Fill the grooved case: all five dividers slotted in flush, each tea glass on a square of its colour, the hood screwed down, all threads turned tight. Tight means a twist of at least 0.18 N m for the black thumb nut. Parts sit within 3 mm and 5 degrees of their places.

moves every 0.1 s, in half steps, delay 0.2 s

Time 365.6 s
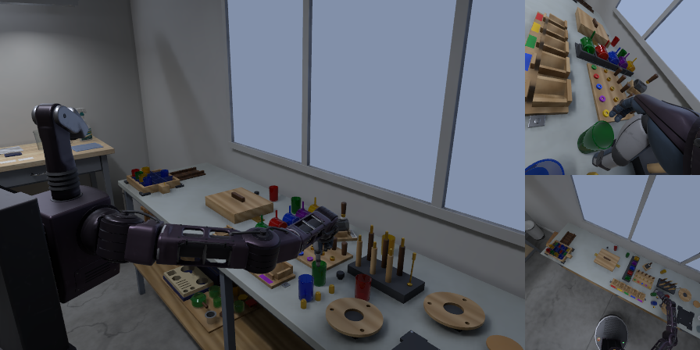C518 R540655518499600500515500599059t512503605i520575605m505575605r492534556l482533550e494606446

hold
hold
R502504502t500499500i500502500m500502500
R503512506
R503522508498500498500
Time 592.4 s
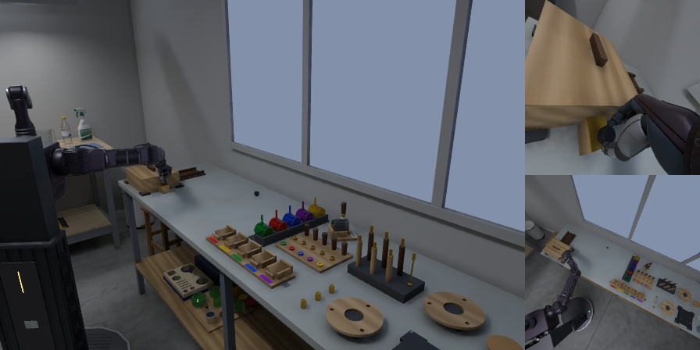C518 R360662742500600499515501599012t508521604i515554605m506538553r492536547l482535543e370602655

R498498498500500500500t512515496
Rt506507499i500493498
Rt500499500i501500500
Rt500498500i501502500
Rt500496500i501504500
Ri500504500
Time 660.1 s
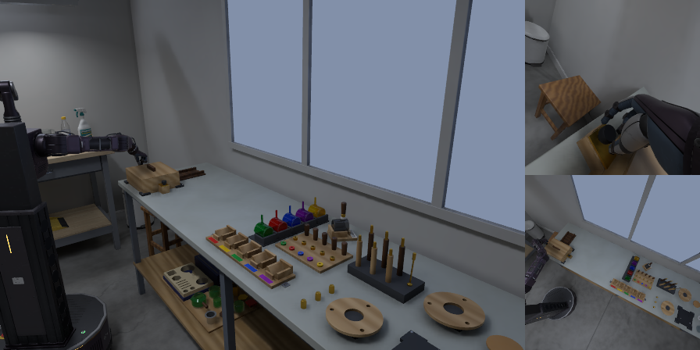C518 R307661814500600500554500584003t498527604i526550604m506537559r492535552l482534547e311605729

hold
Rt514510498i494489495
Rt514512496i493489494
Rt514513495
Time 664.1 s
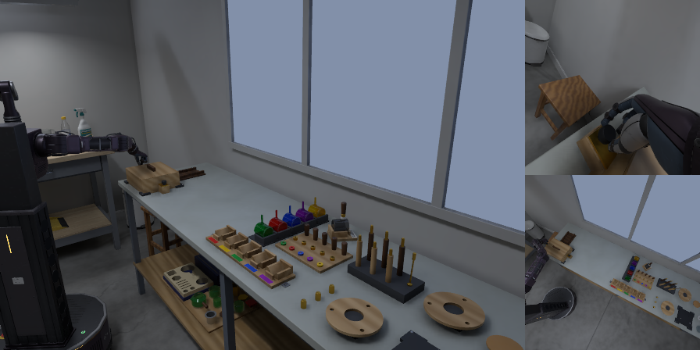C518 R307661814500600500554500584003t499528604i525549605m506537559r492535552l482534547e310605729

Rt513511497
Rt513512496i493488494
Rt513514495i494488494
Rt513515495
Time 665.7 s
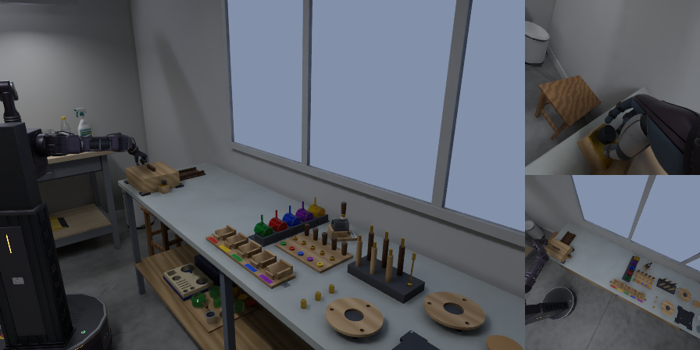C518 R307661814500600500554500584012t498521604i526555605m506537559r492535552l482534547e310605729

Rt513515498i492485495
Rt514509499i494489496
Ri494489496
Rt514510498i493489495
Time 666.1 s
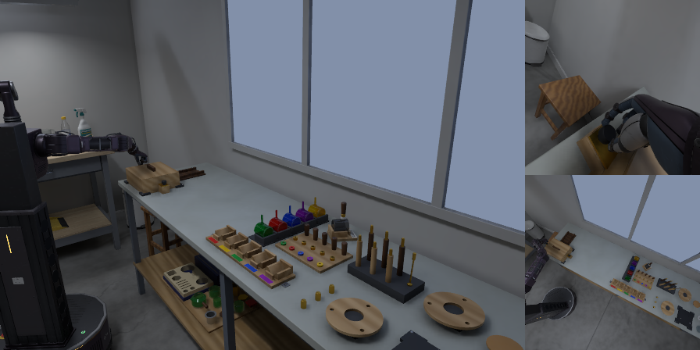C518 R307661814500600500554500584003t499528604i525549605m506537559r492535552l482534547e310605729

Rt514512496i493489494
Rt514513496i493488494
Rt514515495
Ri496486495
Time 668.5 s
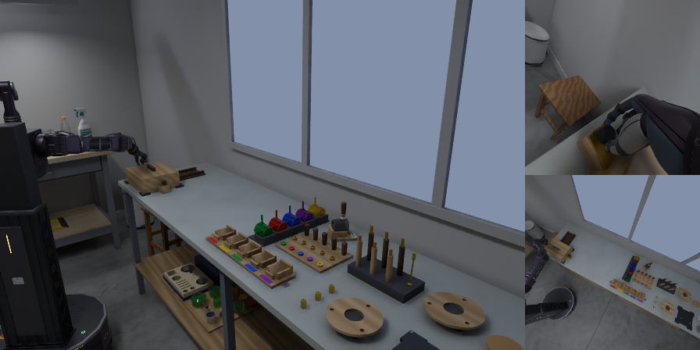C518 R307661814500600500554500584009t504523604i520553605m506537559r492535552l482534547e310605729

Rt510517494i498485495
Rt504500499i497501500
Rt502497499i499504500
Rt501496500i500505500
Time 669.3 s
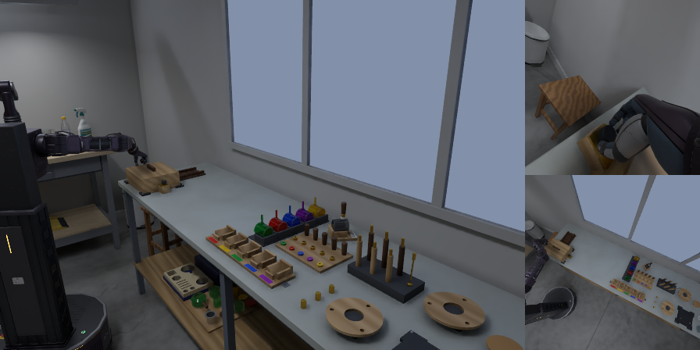C518 R307661814500600500554500584019t512518604i514560605m506537559r492535552l482534547e310605729

Rt493509500i507492499
Rt503512500i498489498
Rt511515499i492486496
Rt512515498i492486496
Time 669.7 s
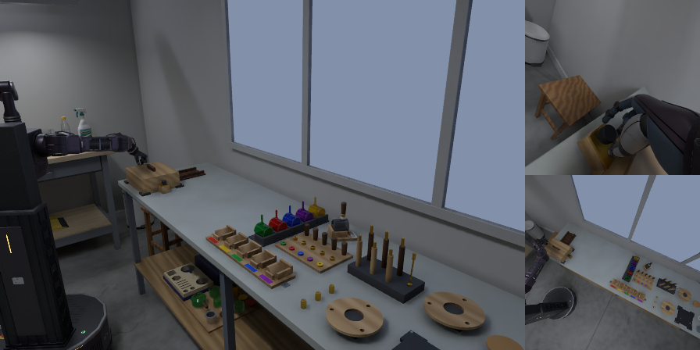C518 R307662814500600500554500584009t496524604i527553605m506537559r492535552l482534547e310605729

Rt514509499i494489496
R500498498t514510498i495490496
Rt514510497i494489495
Rt514512496
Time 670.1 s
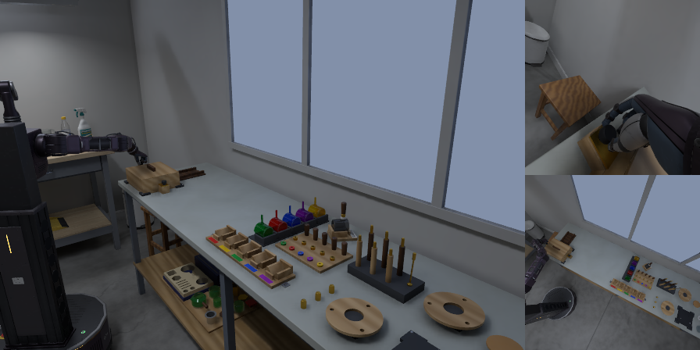C518 R307662814500600500554500584005t500526604i524550605m506537559r492535552l482534547e310605729

Ri493488494
Rt513515495
Ri495486494
Rt510518494i498485495
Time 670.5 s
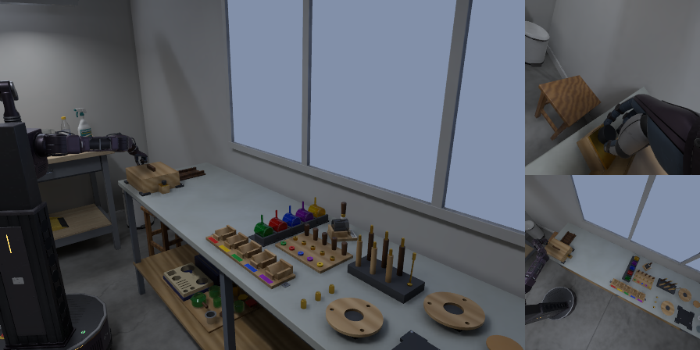C518 R307662814500600500553500584011t506522605i518554605m506537559r492535552l482534547e311605729

Rt508518494
Rt502498499i499503500
Rt501495499i500505500
Rt498496500
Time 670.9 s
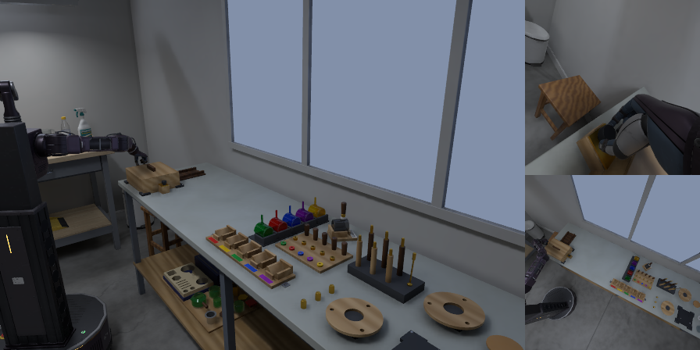C518 R307662814500600500554500584012t513522604i513555605m506537559r492535552l482534547e311605729

Rt493498500i506502500
Rt487503500i512497500
Rt485507500i514493500
Rt490509500i510492500
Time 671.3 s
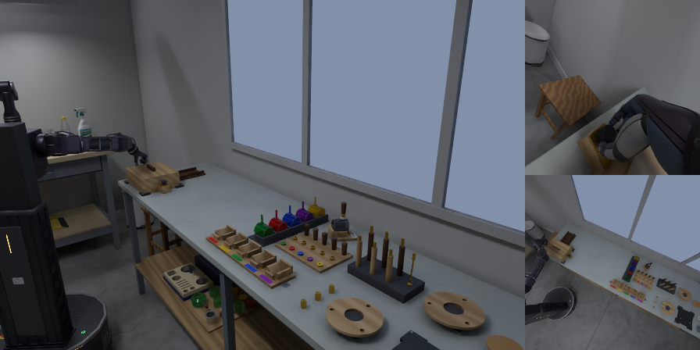C518 R307662814500600500554500584019t509517604i516560605m506537559r492535552l482534547e310605729

Rt499510500i502491499
Rt508514499i494487497
Rt512515498i491485495
Rt514510499i493489496
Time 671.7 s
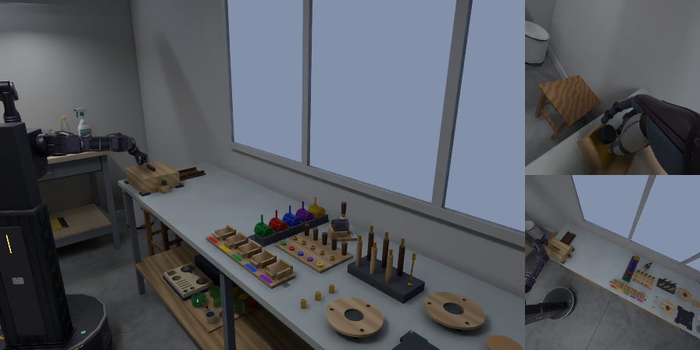C518 R307662814500600500554500584005t498527604i527550605m506537559r492535552l482534547e310605729

hold
Rt514510498i494489495
Rt514511497i493489495
Rt514512496i493488494
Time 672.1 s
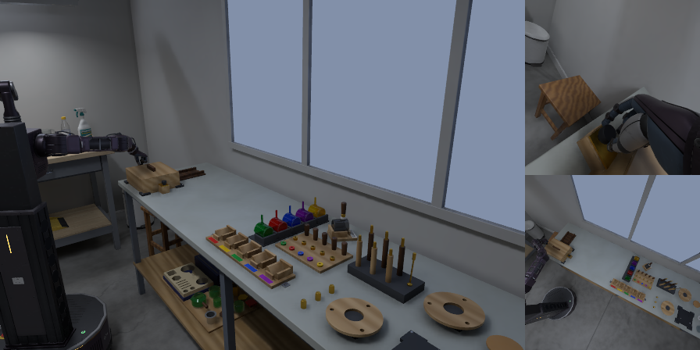C518 R307662814500600500554500584005t500527604i524550605m506537559r492535552l482534547e310605729

Rt514514495i494488494
Rt513515495i495487494
Rt512516495
Rt511517495i498485495
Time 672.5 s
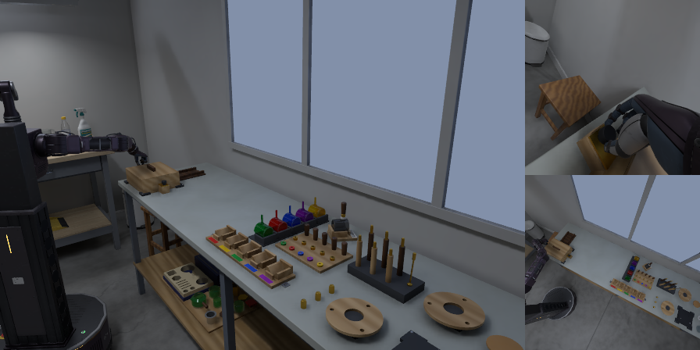C518 R307662814500600500553500585010t505523604i518554605m506537559r492535552l482534547e310605729

Rt506499500i498502500
Rt505496500i498505500
Rt504496500i498505500
Rt498497500i503503500
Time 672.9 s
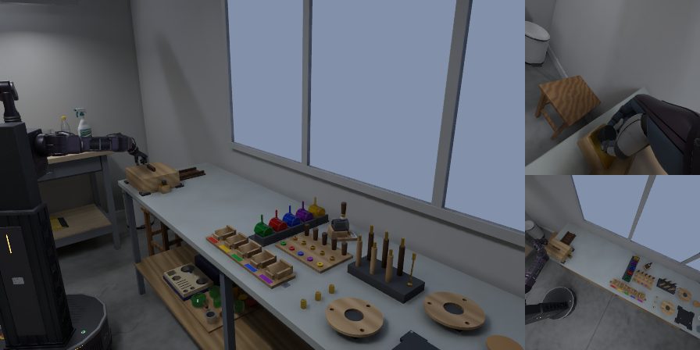C518 R307662814500600500553500585014t510521604i514556605m506537559r492535552l482534547e311605729

Rt489501500i509499500
Rt485505500i514495500
Rt486508500i512493500
Rt495509499i505491499
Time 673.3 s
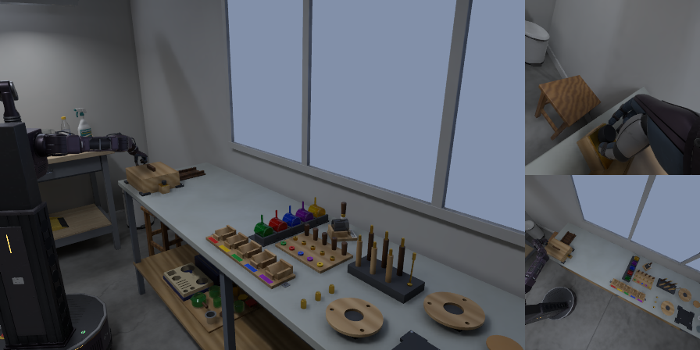C518 R307662814500600500554500584018t506518605i519559605m506537559r492535552l482534547e310605729

Rt505513499i497488498
Rt512515498i492485495
Rt514510499
hold
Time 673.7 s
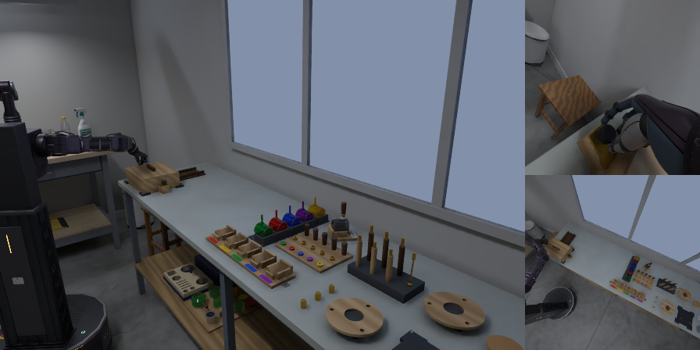C518 R307662814500600500554500584003t498528604i526549605m506537559r492535552l482534547e310605729

Rt514509498i494489495
Rt514510497i493489495
Rt515511497i493489495
Rt515512496i493489494
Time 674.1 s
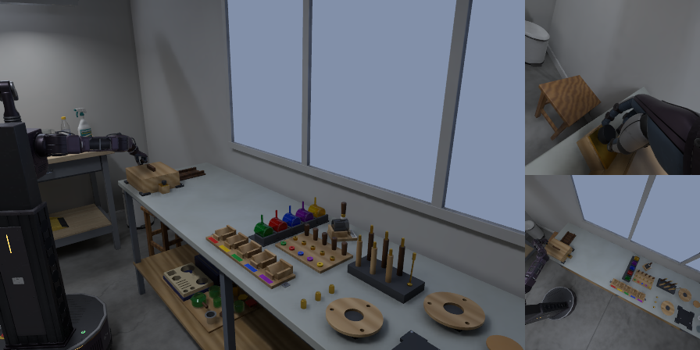C518 R307662814500600500553500585005t500527604i524550605m506537559r492535552l482534547e311605729

Rt516513496i494488495
Ri495487495
Rt515515495
Rt511498500i496502500
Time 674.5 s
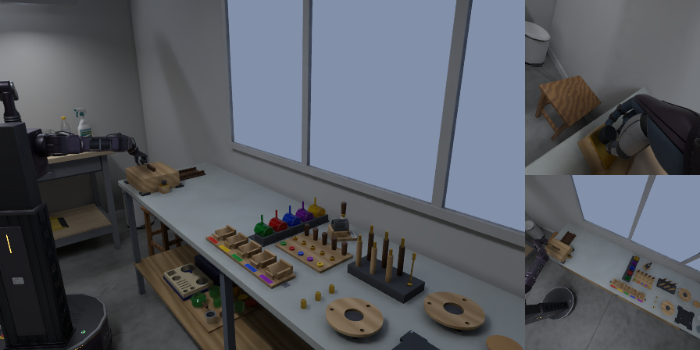C518 R307662814500600500553500585009t503523603i517553605m506537559r492535552l482534547e311605729

Rt510496501i496505500
Rt509495501i496506500
Rt501497500i500504500
Rt493499500i507501500
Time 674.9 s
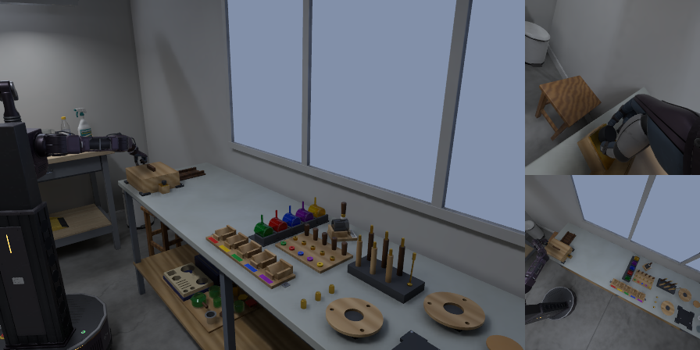C518 R307662814500600500553500585016t512519604i513558605m506537559r492535552l482534547e311605728

Rt487503500i513496500
Rt485507500i514493500
Rt491509500i508492500
Rt501511499i500490498
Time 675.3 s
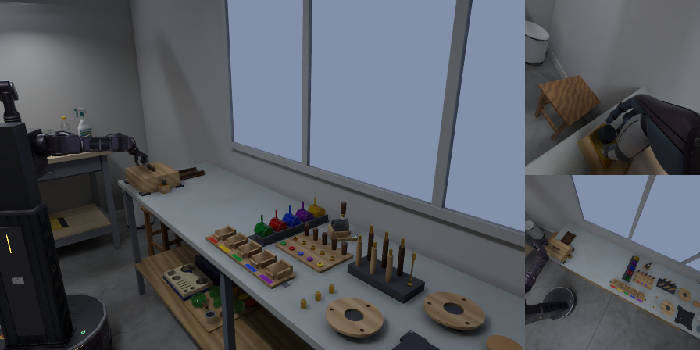C518 R307662814500600500554500584014t500520604i525557605m506537559r492535552l482534547e310605729

Rt510515499i493486496
Rt512515498i491485495
Rt513509499i493489496
Rt514509498
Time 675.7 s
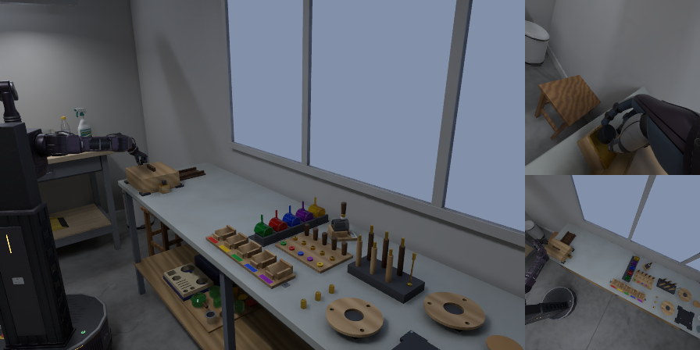C518 R307662814500600500554500584003t499528604i525549605m506537559r492535552l482534547e310605729

Rt515510498i495489495
Rt515511497i494489494
Rt515512496i493489494
Rt516512496
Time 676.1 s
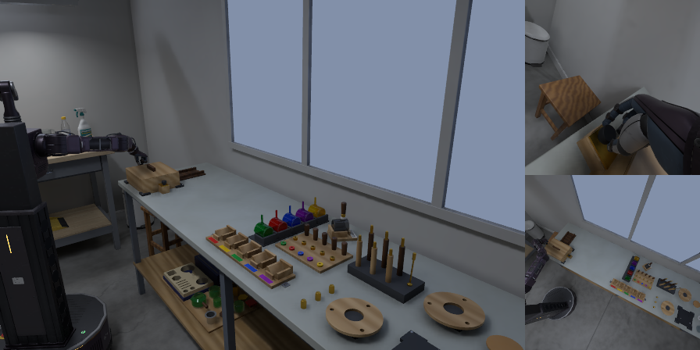C518 R307662814500600500553500585005t500527603i523550605m506537559r492535552l482534547e311605729

Rt517513496i495488495
hold
hold
Rt514511498i498491497
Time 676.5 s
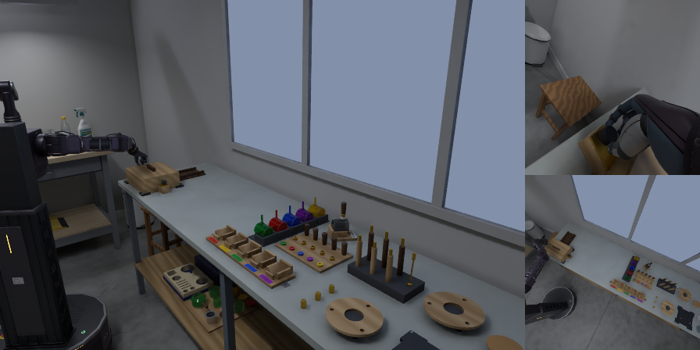C518 R306662814500600500553500585008t500524602i517553604m506537559r492535552l482534547e310605729

Rt513501500i496500499
Rt514493501i496507500
Ri497506500
Rt506496501
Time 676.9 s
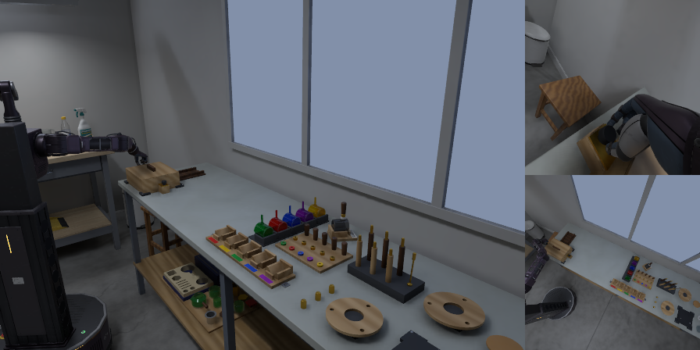C518 R307662814500600500553500585013t507521603i513556604m506537559r492535552l482534547e311605728

hold
Rt499499500i500501500
Rt500501500
Rt500501500m500500501r500500501
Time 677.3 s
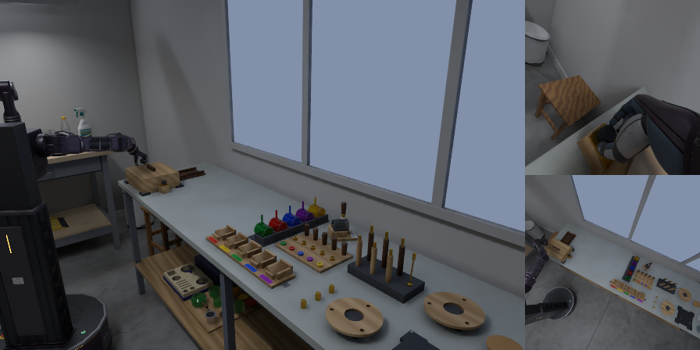C518 R307662814500600500554500584019t512517604i512561605m506537559r492535552l482534547e310605729

Rt500500501i500500501m500500502r500499503l500499502
hold
Rt500498500i500502500l500499502
R498500498i500502500m500500501r500500501l500500501
hold
Rt500499500m500499501
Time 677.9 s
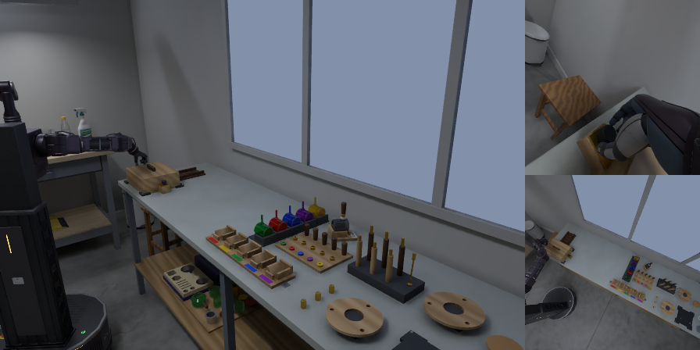C518 R307662814500600500554500584021t512516604i512562605m506537561r492534555l482532549e310605729

hold
R498500498
hold
R498500498
hold
R498500498
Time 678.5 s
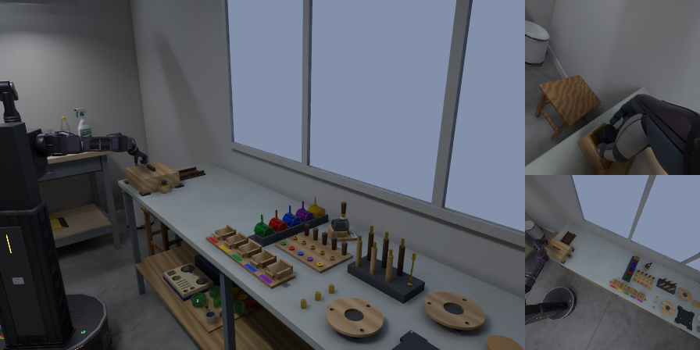C518 R307662814500600500554500584022t512515604i512563605m506537562r492534555l482533550e310605729

hold
R498500498
hold
R498500498
hold
R498500500
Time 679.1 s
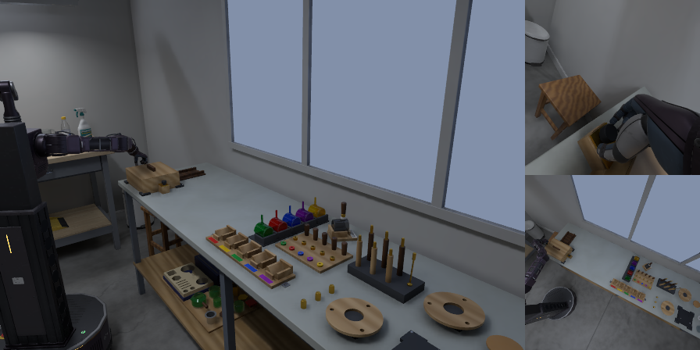C518 R307663814500600500554500584022t512515604i512563605m506537562r492534555l482533550e310605729

hold
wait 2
R498496498
R498494498
R498494498
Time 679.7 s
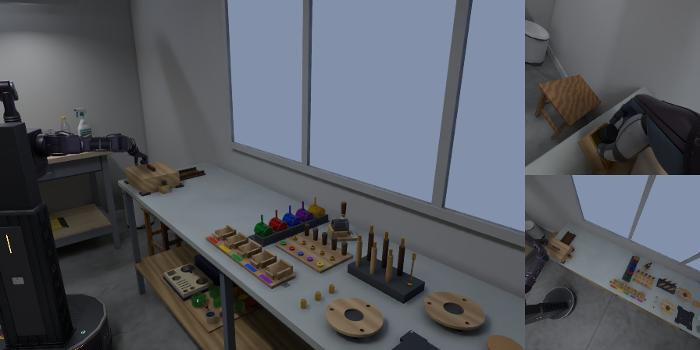C518 R307663814500600500554500584022t512515604i512563605m506537562r492534555l482533550e310605729

R498494498
R498494498
R498494498
hold
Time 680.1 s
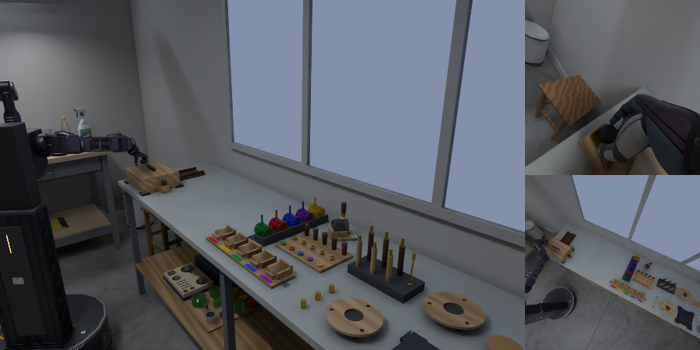C518 R307662814500600500554500584022t512515604i512563605m506537562r492534555l482533550e310605729

R498496498
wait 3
Rt500505500i500495500
hold
Ri500494500
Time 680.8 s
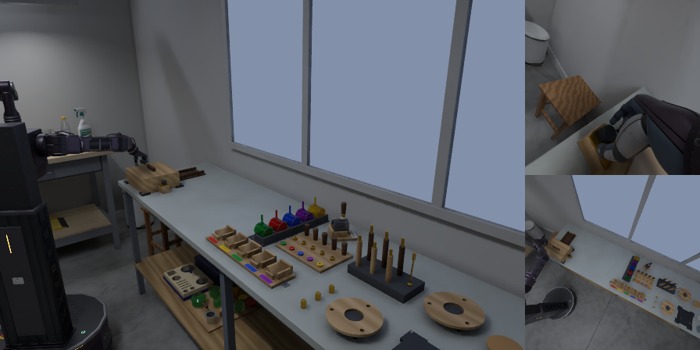C518 R307662814500600500554500584022t512515604i512563605m506537562r492534555l482533550e310605729

Rt500504500i500494500
Ri500494500
Rt500499500i500498499
Rt500505499i501493498m500500499
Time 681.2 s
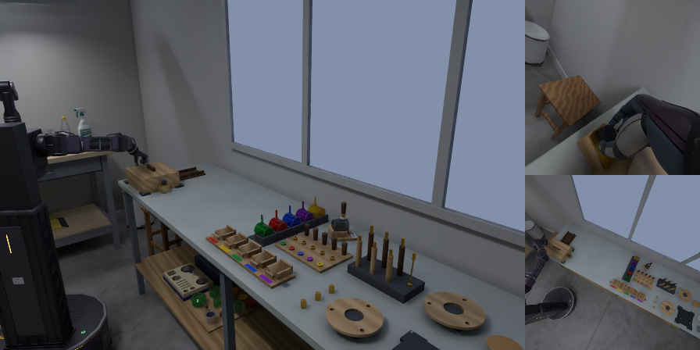C518 R307662814500600500554500584014t512520604i512558606m506536562r492534555l482533550e310605729

Rt501511497i502487496m500500497r500500498l500500498
Rt502515496i503484495l501500498
Rm500500497r500500497
Rm500500497l501501498
Rr500500498
Rm500500497r500500498l500500498
Rt501512497i502487496r500500498l500500498
Rt500507499i500491498m500500497r500500498
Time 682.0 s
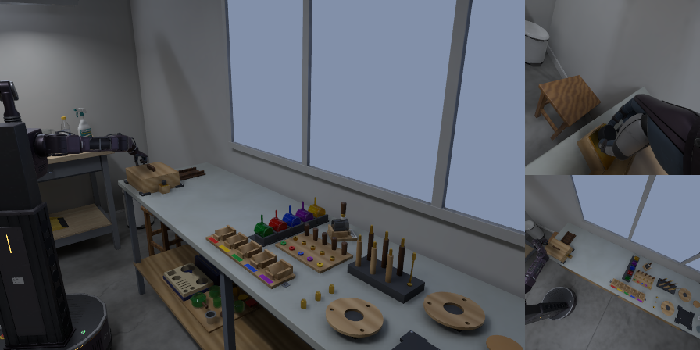C518 R307662814500600500554500584012t513522604i513556605m506537556r492534551l482533546e310605729

Rt500505499i500493498r500500498l500501498
Rm500501499r500501498l500501499
hold
Rt500506499i501492498
hold
Rt500507498i501491498r499501500
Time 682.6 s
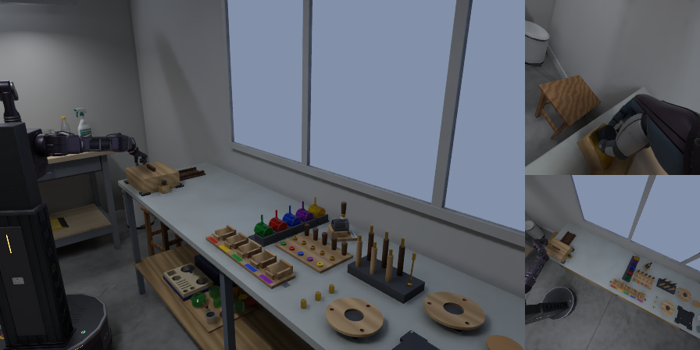C518 R307662814500600500554500584013t512521604i512556605m506538554r491535548l482534544e310605729

hold
Rt501508498
R498498498500502500500i502490498r500501499l500501499
R498498498500514500500m500500499
R498498498500524500500
R498498498500530498500t501509498i501489497r500500499
R498498498500534498500
R498498498500534500500t503510498
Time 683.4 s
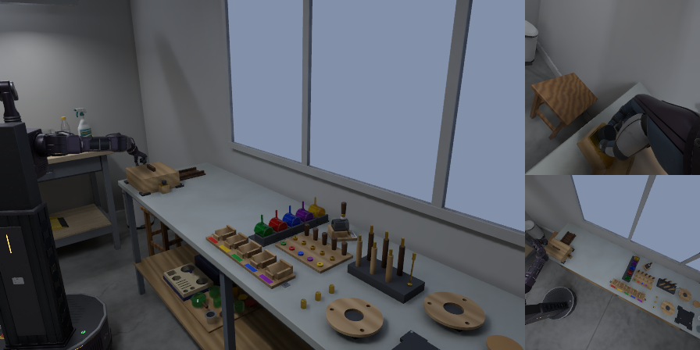C518 R307662814500600500565500576013t511521604i513556606m506538553r491536547l482535543e308605730

R498498498500532500500t504512497i501487496
R498498496500524500500t506513497i502486496
R498498496500516500500t507515496i502485495
R498498498500498500500
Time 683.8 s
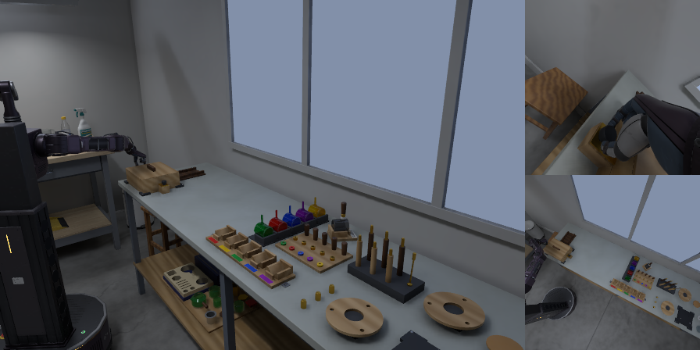C518 R307662814500600500579500561012t509521604i513555605m506537553r491536547l482535543e303606733

Rt508515496
hold
hold
Rt509515497i501486496
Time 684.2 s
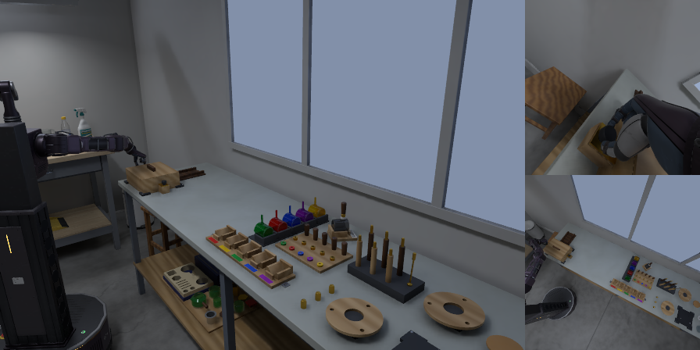C518 R307662814500600500579500562012t510521604i514555605m506537553r491536547l482535543e303606733

Rt507511498i501489497
Rt502504499i500496499
Rt499499500i500501500
Rt498497500i500503500
Rt499496500i500504500
hold
Rt500498500i500503500m500500501r500500501l500500501
Rt502499500m500499504r500500503l500498502
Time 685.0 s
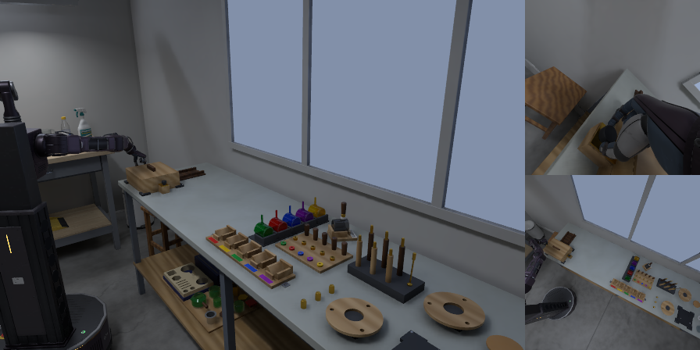C518 R307662814500600500579500562017t509519604i514558605m506537553r491536547l482535543e303606733

Ri499502500m500500505r500499503l500499502
Rt503500500m500500505r500498505l501499504
Rm499500505
Rr500500503l500500502
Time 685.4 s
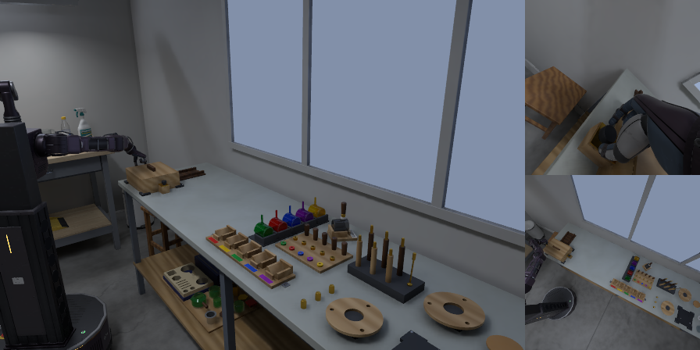C518 R307662814500600500579500561020t511517604i513561605m506537557r492535550l482534545e303606733

Rm500500503r500500502l500500501
Rr500500502l500500501
Rm500500501
R498498498500498500500l500500501
Rr500500501l500500501
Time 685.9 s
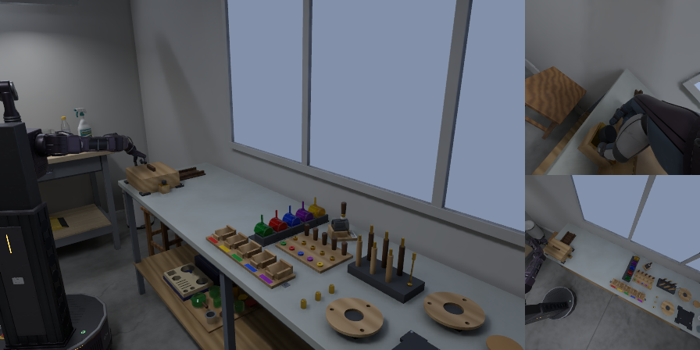C518 R307662814500600500579500561020t512517604i513562605m505537562r492534555l482534548e303606733

R498498498500498500500
R498498498500498500500
hold
hold
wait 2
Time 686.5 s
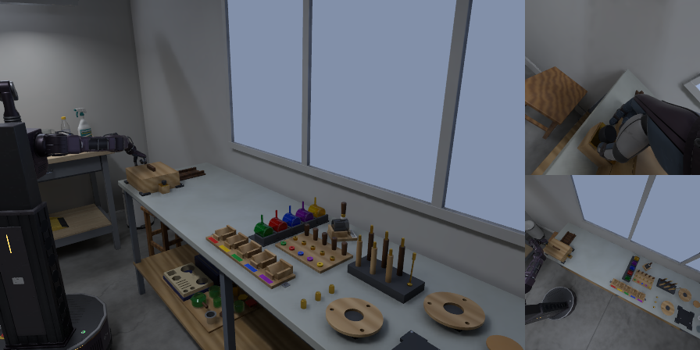C518 R307662814500600500578500563020t512517604i513562605m505537562r492534556l482534549e303606733

R498498496
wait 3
Rt500504500i500495500l501499501
hold
Rt500504500i500495500
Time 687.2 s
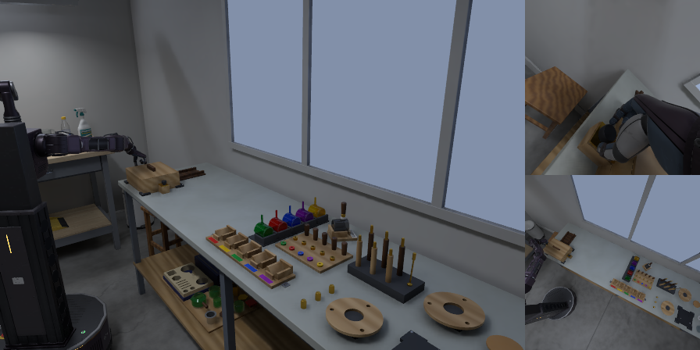C518 R307662814500600500578500563019t512517604i513561605m505537562r492534556l482533550e304606733

Rt500503501i500494500
Rt500503501i500499500
Rt500502500i500496499
Rt501508498i501490497m500500498r500500498l500500498
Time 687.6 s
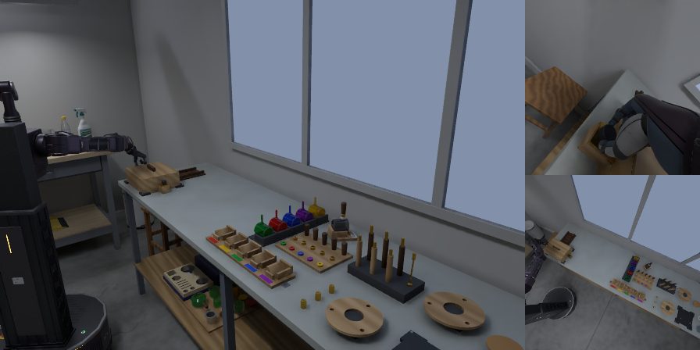C518 R307662814500600500578500563014t512521605i513558606m505537562r492534556l482533550e304606733

Rt501513496i502485495m500500497
Rt501514496i502484495r500500497
Rt501515496i502484495m500500497l501500498
Rr500500498
Rm500500497r500500498l501500498
Rr500500498l500500498
hold
Rm500500498r500500498l500500498
hold
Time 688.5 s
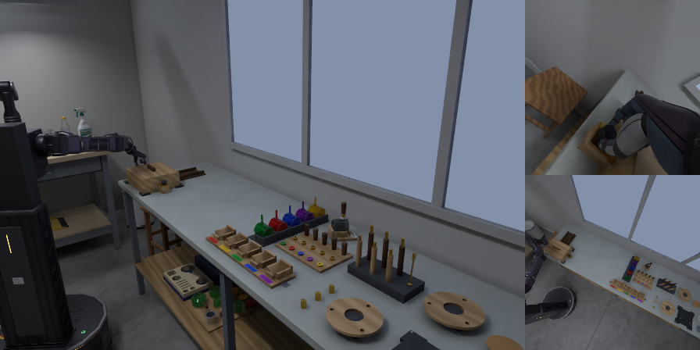C518 R307662814500600500578500563012t512522604i512556605m505537556r492534550l482533545e304606733

R498498498
Rm500501498r500501498l500501499
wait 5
Rt500507498i501492498
Rt501500500i500499500
Rt500498500i500502500
Rt500496500i500504500
Rt500496500i500504500
hold
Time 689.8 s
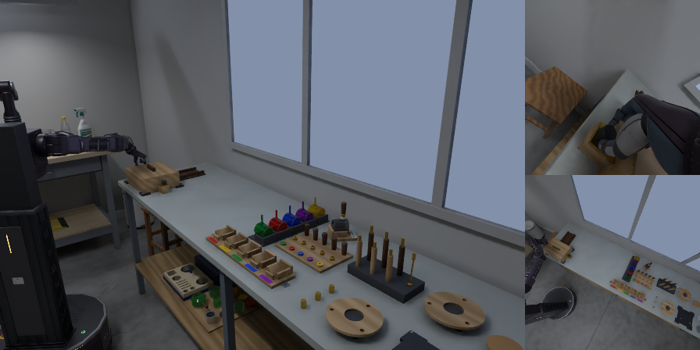C518 R307662814500600500578500563015t513520605i512558605m505538553r492534548l482534544e304606733

Rm500499504r500500503l500499503
Rm500500505r500499503
Rm500500505
Rm500500505r500501503l500500503
